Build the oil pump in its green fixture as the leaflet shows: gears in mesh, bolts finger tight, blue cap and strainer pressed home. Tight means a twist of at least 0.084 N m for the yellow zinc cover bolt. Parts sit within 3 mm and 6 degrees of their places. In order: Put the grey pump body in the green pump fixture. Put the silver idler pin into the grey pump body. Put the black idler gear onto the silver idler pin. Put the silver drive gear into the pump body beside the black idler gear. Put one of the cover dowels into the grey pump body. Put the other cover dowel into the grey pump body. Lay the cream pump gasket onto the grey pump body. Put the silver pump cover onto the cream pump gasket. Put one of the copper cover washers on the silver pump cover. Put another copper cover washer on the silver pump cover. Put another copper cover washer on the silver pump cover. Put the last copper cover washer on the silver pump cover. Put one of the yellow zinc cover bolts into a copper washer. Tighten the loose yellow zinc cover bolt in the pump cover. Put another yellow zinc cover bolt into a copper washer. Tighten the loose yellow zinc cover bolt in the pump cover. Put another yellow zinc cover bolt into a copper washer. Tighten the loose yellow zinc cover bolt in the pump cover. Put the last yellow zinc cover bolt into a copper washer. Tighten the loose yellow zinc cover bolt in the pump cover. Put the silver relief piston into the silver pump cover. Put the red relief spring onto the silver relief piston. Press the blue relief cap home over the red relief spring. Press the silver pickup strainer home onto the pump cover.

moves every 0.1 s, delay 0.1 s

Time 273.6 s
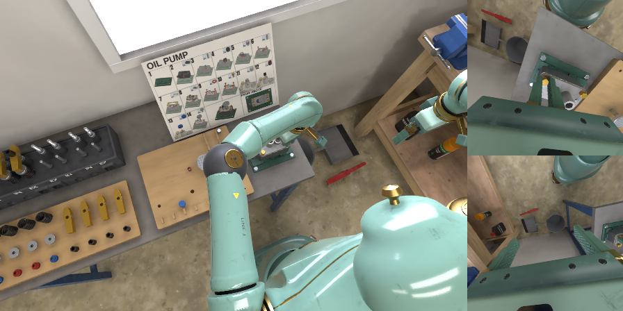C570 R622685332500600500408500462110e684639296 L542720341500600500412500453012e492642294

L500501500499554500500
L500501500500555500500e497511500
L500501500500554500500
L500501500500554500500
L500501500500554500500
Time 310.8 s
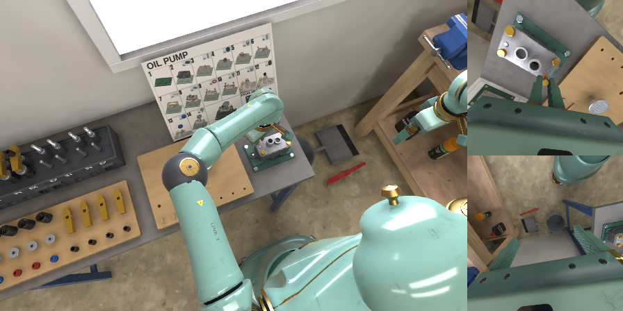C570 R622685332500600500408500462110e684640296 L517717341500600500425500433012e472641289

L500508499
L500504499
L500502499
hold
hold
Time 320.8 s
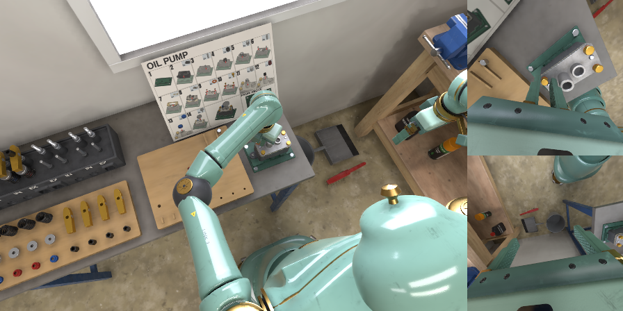C570 R622685332500600500408500462110e684640296 L517720342500600499591500459019e472668285

L500500500501445500500
L500499500500445500500
L500499500500445500500
L500499499500445500500
L499500499500445500500
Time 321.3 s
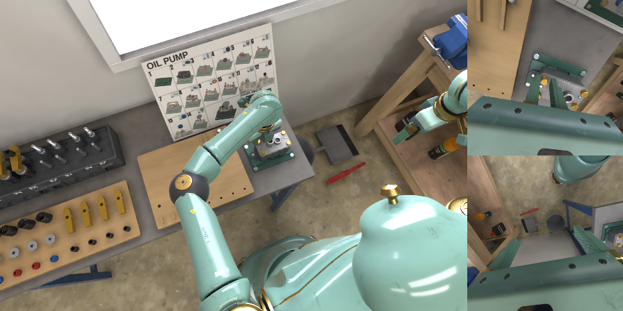C570 R622685332500600500408500462110e684640296 L517720342500600500582500557019e471663286

L499500500500445500500
L500499500500445500500
L500499499500445500500
L500499499500445500500
L500499500500445500500
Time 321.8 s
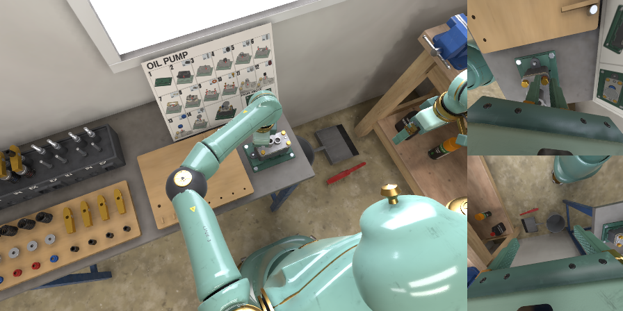C570 R622685332500600500408500462110e684640296 L517720342500600500493500600019e470658287

L500499500500445500500
L500500499500445500500e500486502
L500500499500445500500
L500499500500444500500
L500499499500445500500
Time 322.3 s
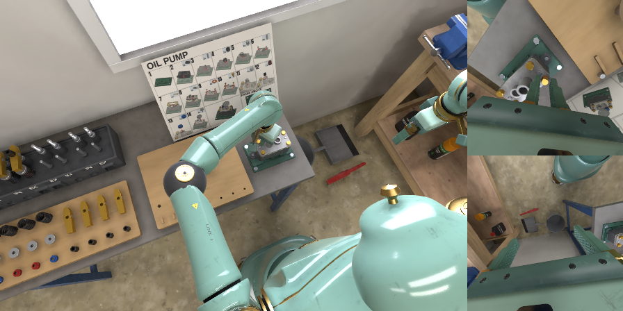C570 R622685332500600500408500462110e684640296 L517720342500600500411500545019e471651288

L500499499500446500500
L500499499500445500500
L500500499500445500500
L500499500501446500500
L500499500501447500500
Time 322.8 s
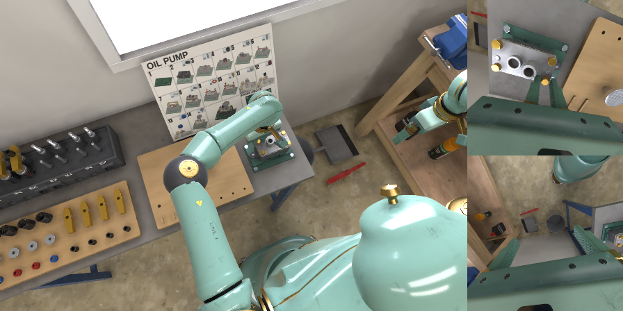C570 R622685332500600500408500462110e684640296 L517720342500600500415500447019e472645289

L500499499500459500500
L500499499500474500488
L500500500500491500500e502495500
L500500500500505500500
L500500500500518500500
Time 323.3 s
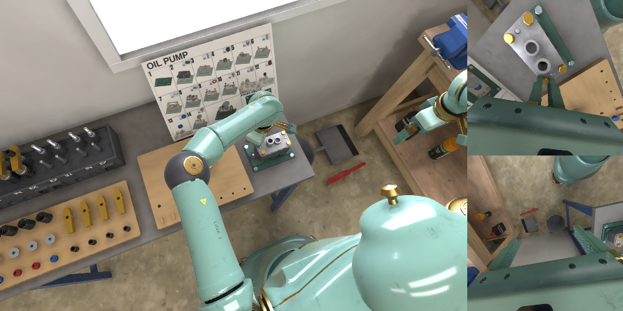C570 R622685332500600500408500462110e684640296 L517720342500600500452500412012e473640289

L500500500500528499500
L500500500500540500500
L500500500500549500500
L500500500500554500500
L500500500500555500500
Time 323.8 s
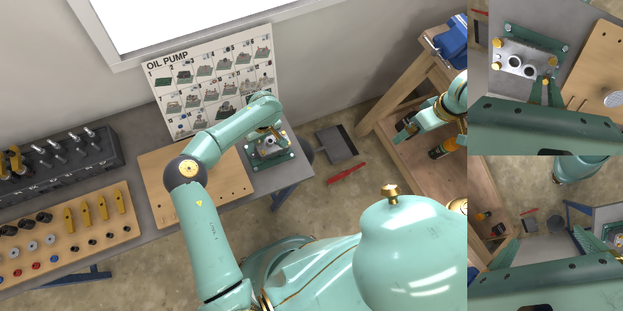C570 R622685332500600500408500462110e684640296 L517720342500600500407500464012e472644289

L500500500500554500500
L500500500500555500500
L500500500500555500500
L500500500500554500500
L500500500500554500500
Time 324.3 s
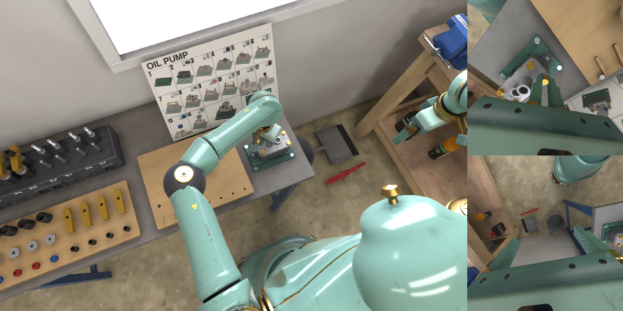C570 R622685332500600500408500462110e684640296 L517720342501600500420500561012e470652288

L500500500500555500500e500508499
L500500500500555500500
L500500500500555500500
L500500500500555500500
L500500500500555500500
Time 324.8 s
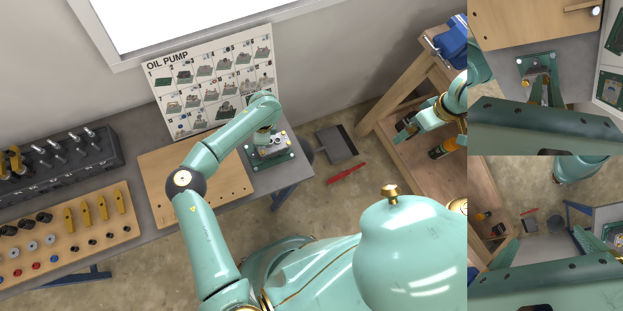C570 R622685332500600500408500462110e684640296 L517720342501600499511500599012e470657287

L500500501500555500500
L500500501500555500500
L500500501501555500500
L500500500501555500500
L500500500500555499500
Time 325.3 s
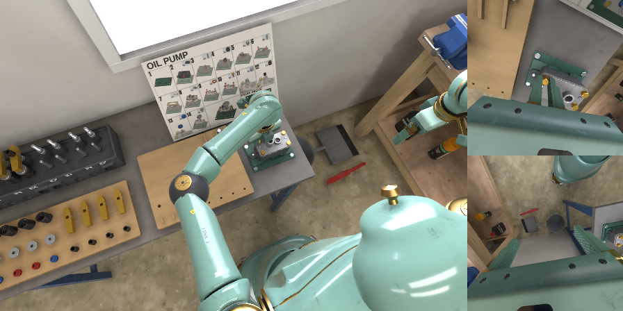C570 R622685332500600500408500462110e684640296 L517720341500600499591500542012e471663286

L500500500500555499500
L500500500500555500500
L500500500501554500500
L500500500501554500500
L500500500500552500500
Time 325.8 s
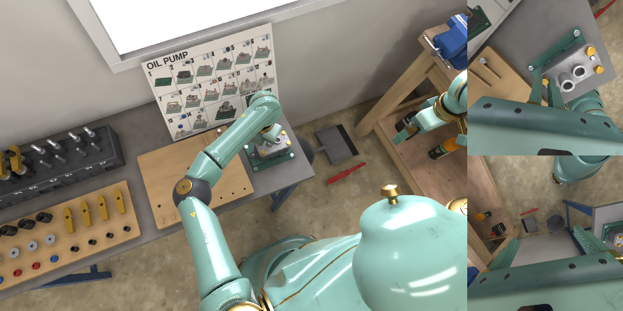C570 R622685332500600500408500462110e684640296 L516721341500600500583500444012e472668285

L500500500500532500500
L500500500500512500500
hold
hold
L501500500500492500515
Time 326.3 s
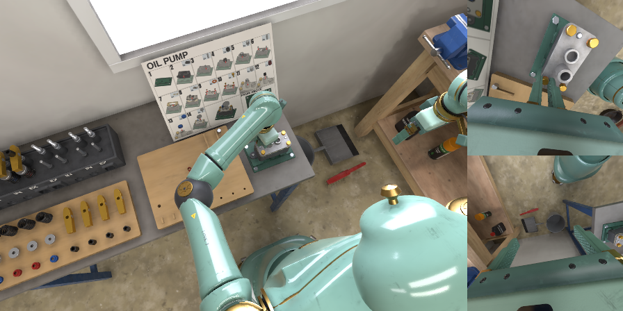C570 R622685332500600500408500462110e684640296 L516721341500600500555500416012e473670284

L501500500500482500507
L500499500500466500500
L500499500500452500500
L500499500500447500500
L500500499500446500500
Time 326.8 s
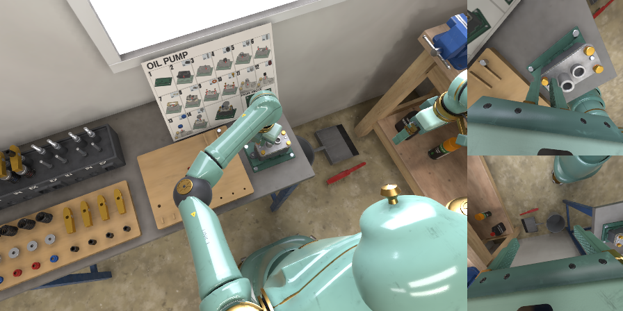C570 R622685332500600500408500462110e684640296 L517721342500600499592500460019e472668285

L500500499501445500500
L500499500501445500500
L499499500500445500500
L499500500500446500500
L500499500500445500500
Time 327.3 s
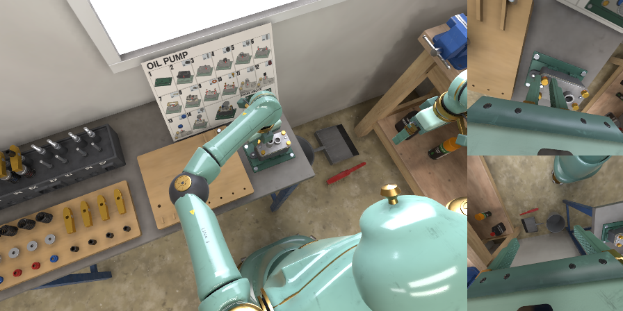C570 R622685332500600500408500462110e684640296 L517721342500600500582500557019e471663286

L500499499500445500500
L500499499500445500500
L500500500500445500500e499487502
L500499500500445500500
L500499499500445500500
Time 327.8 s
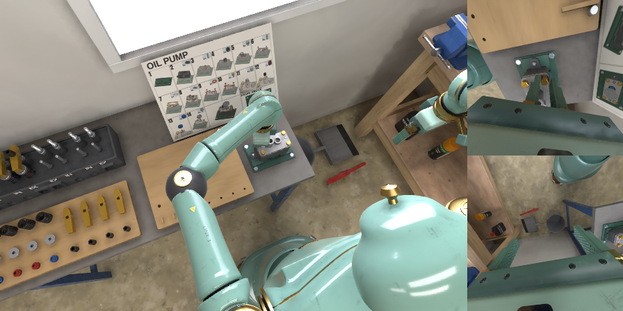C570 R622685332500600500408500462110e684640296 L516721342500600500493500600019e470658287

L500499499500446499500
L500499500500446499500
L500500499500445500500
L500499499500445500500
L500499499500445500500
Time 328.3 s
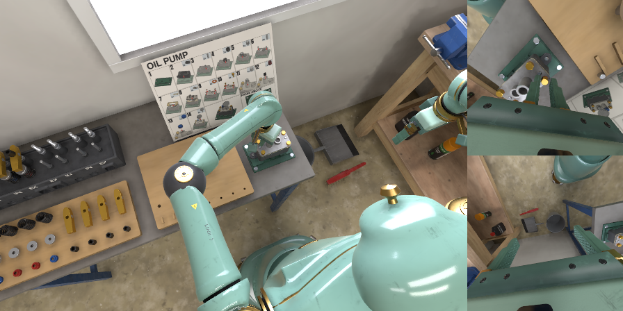C570 R622685332500600500408500462110e684640296 L517721342501600500411500545019e470652288

L500499500500445500500
L500500500500446500500
L500499499500446500500e504485502
L500499499500446500500
L500499499500447500500
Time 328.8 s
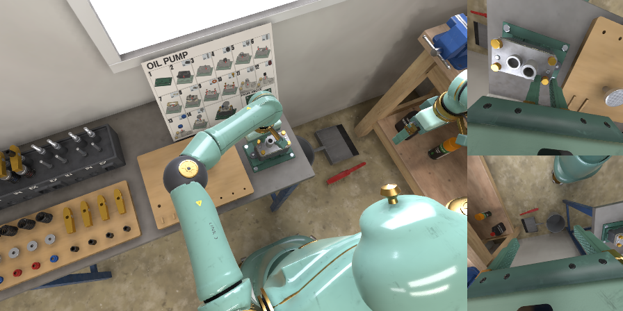C570 R622685332500600500408500462110e684640296 L517720342500600500415500447019e472645289

L500500500500459500500
L500499500500474500488
L500499499500491500500
L500499499500505500500
L500500500500518500500
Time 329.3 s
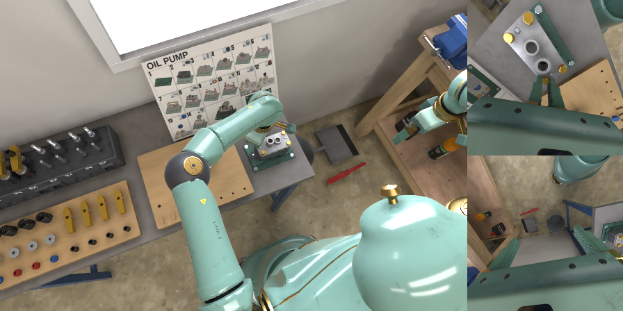C570 R622685332500600500408500462110e684640296 L517720342500600500452500412012e473641289

L500500500500528500500
L500500500500540499500
L500500499500550499500
L500500499500554500500
L500500500500555500500e499509499
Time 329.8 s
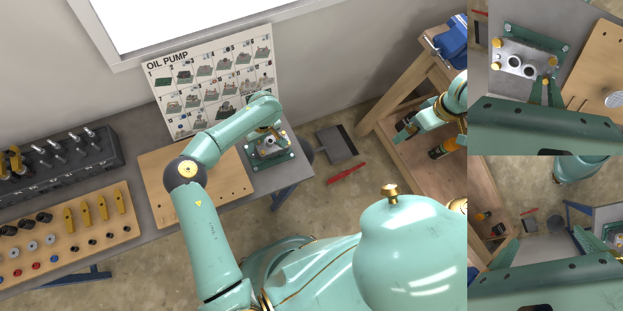C570 R622685332500600500408500462110e684640296 L517720342501600500407501463012e471646289

L500500500500555500500
L500500500500555500500
L499500500500555500500
L499500500500555500500
L499500500500555500500
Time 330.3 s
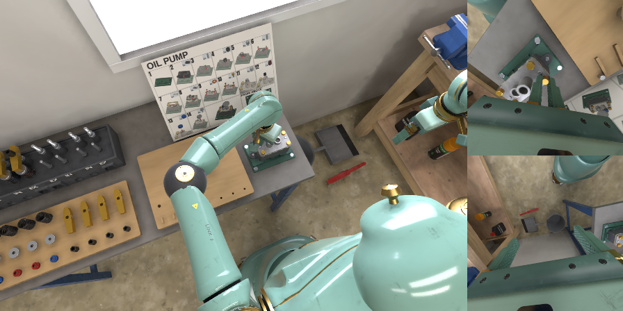C570 R622685332500600500408500462110e684640296 L517721342501600500421501561012e471651288

L499500500500554500500
L499500500500554500500
L499500500501555500500
L499500500501555500500
L499500501500555500500
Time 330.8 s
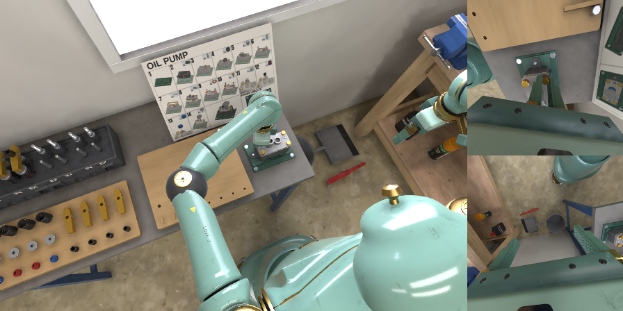C570 R622685332500600500408500462110e684640296 L517721341501600500511500599012e470658287

L499500501500555500500
L500500501501554500500
L500500501501555500500
L500500501501555500500
L500500501501555500500
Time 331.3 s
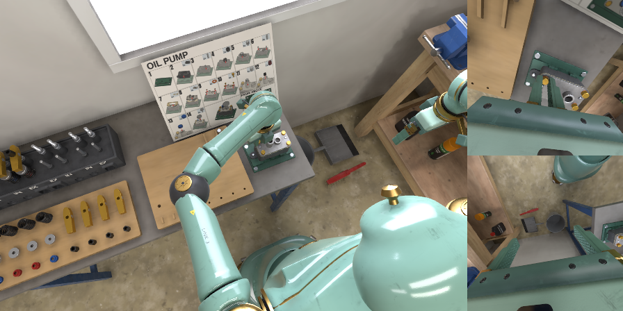C570 R622685332500600500408500462110e684640296 L517721341500600499591500542012e471663286

L500500501501555500500
L500500501500554500500
L500500501500554500500
L500500501500555499500
L501500501501551499500
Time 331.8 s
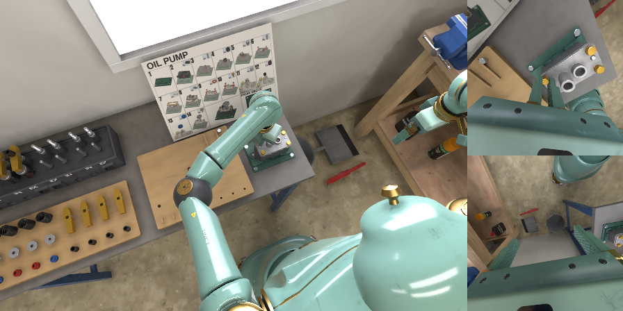C570 R622685332500600500408500462110e684640296 L516721341500600499583500444012e473668285

L501500500501532500500
L501500500500511500500
L501500500500502500500
hold
L501500500500499500515
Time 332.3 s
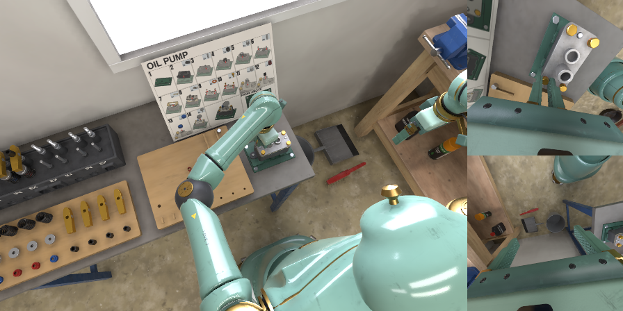C570 R622685332500600500408500462110e684640296 L516721341500600499555500416012e473671284

L501500500500492500507
L501500500500482500500
L501499500501467500500
L500499500501453500500
L500499500500446500500
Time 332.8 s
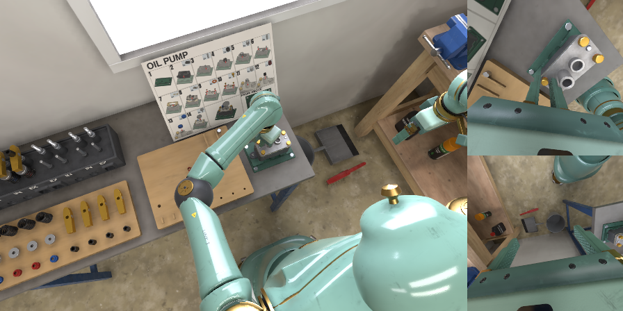C570 R622685332500600500408500462110e684640296 L517721342500600500581500442019e473669285

L499500499500445500500
L500499500500445500500
L500499500500445500500
L500499500500445500500
L500499500501445500500
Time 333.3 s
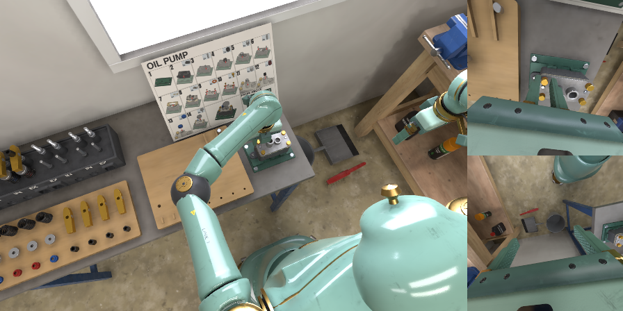C570 R622685332500600500408500462110e684640296 L517721342500600499587500549019e471664286

L500500499500446500500
L499500499500445500500e498487503
L499499500500445500500
L500499500500446500500
L500499499500445500500
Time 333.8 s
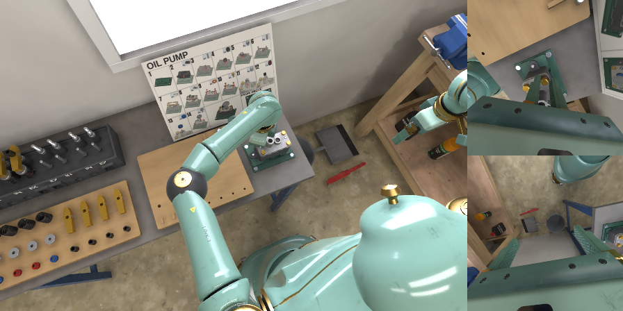C570 R622685332500600500408500462110e684640296 L516721342500600500514500599019e470659287

L500499499500445500500
L500499500500445500500
L500500500500445500500
L500499499500445500500
L500499499500445500500
